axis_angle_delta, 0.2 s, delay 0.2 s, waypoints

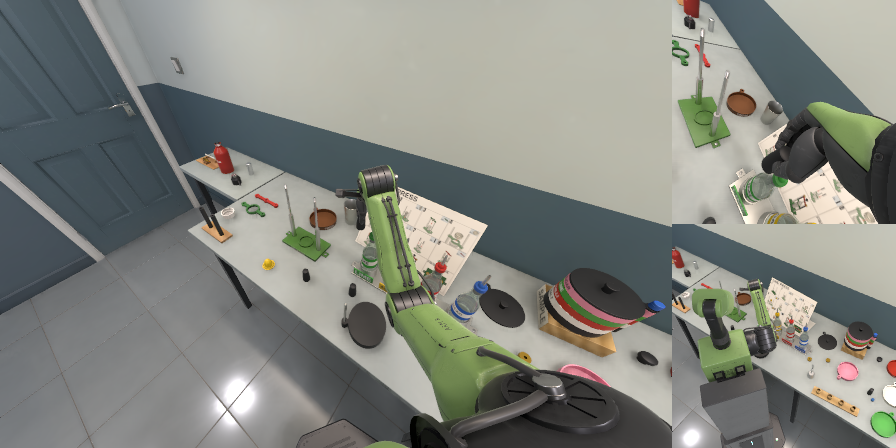R 614 -263 312, 0 0 -100, 93 -37 0, 17, tips 15 28 124, 24 60 125, 7 61 125, -10 42 56. Base. Camera 129 -25 783, 69 -22 -69, -30 -95 0

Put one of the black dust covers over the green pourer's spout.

position: -1.1 -5.0 1.9; rotation: 0.00 0.02 -1.00 10.3; gripper: 0.2; thumb: 0.1 0.9 -0.2; index: -0.1 -0.5 -0.2; middle: 0.0 -0.4 -0.2; ring: 0.0 0.0 0.0
base: 0.0 0.0 0.0
